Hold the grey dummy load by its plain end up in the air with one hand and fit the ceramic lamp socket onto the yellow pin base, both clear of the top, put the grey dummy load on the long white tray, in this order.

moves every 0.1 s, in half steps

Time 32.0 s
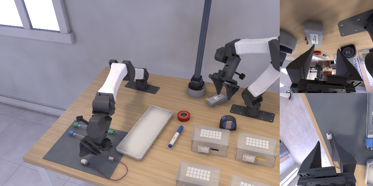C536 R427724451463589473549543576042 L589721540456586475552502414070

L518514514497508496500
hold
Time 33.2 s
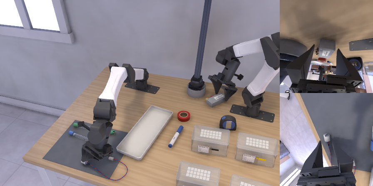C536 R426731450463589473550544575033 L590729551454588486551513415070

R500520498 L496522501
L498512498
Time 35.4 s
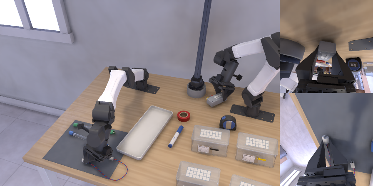C536 R427733450466591475552540576017 L589730550456589485553512416044

R510388511474518489500 L490424489509494509500
R512370511466522490500 L485418478514492512500
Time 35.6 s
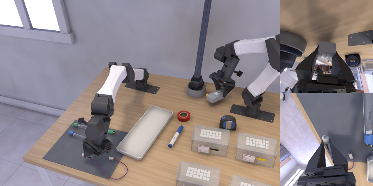C536 R428724452469591472559541570017 L588722549455588487554515417044

R513366510462526489500 L480420468512490515500
R523372519462532485500 L468426460506486515500
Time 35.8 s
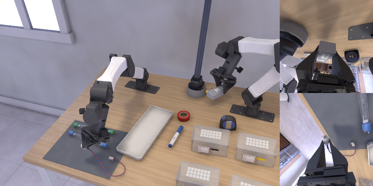C536 R429710452469588463566548558017 L587714546452587489556521420044

R532384526463538477500 L457434453502480514500
R541406537467546468500 L448446444496476513500
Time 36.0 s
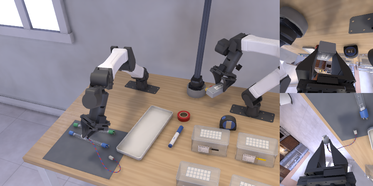C536 R431701454469585457573550547017 L585709542450585487559523423044

R550428544470550460500 L444456441492474513500
R553448547476554455500 L439466440489474512500
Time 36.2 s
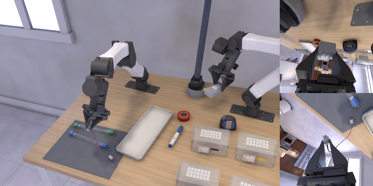C536 R437692459474584452588542524017 L579704535448583479566523429044

R555460549477552453500 L435472440487472512500
R553470547481554452500 L431472439485472512500
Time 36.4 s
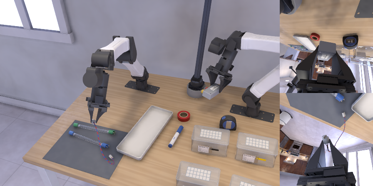C536 R442689463478584450596528505017 L574702529449581470572521434044

R547478550485556452500 L429470437485472512500
R541482547488556453500 L427468437485472512500
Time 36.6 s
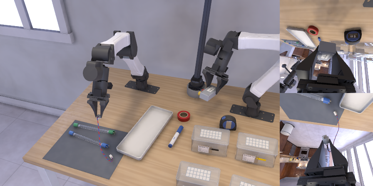C536 R447687467483585450598511486017 L568700522451578462577519440044

R539488549492556453500 L425468437483472512500
R536492546494556452500 L424470444481476511500
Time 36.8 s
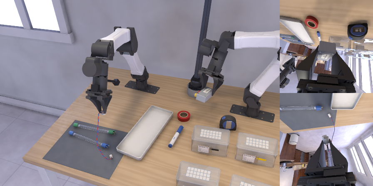C536 R451686472487586450594495467017 L561698516453575453582518446044

R534494544496556452500 L421470450479480509500
R534496544498558452500 L417472457477486507500
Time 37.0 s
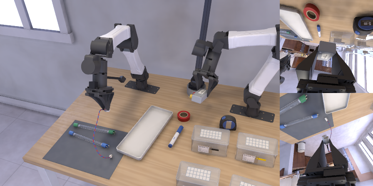C536 R454686477492587451584479450017 L554696512455571446585516450044

R534496542498558454500 L414472461476490505500
R534500542500558454500 L413476467474494501500
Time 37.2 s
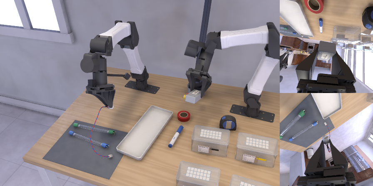C536 R457686481496588452568467434017 L547695508457567439587512452044

R534500542502556453500 L410478474474496499500
R536502542504558453500 L408480478472498500500
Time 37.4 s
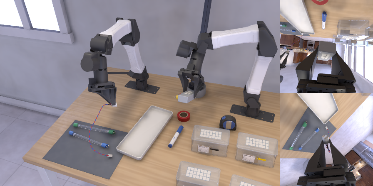C536 R461686485501589454548459422017 L538693505459562433587506452044

R538502541506558453500 L408478478472500500500
R538504541508556453500 L408478478471500498500
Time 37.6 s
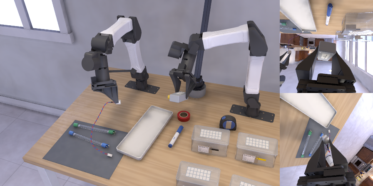C536 R464687489506589455524455414017 L530692504459557428587500451044

R538506541510556452500 L408478478474498499500
R539508537512554452500 L414478479474498499500
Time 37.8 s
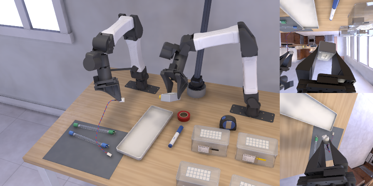C536 R468688493513589457500456410017 L521691502460552424587495451044

R541506533512554454500 L425480482476500499500
R542502525510548456500 L435480482478500499500
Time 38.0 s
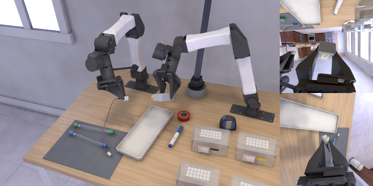C536 R472689496519589458476462410017 L514690501461547421587489451044

R543498516509542460500 L444482485482500500500
R540492501506532467500 L452482486484498502500
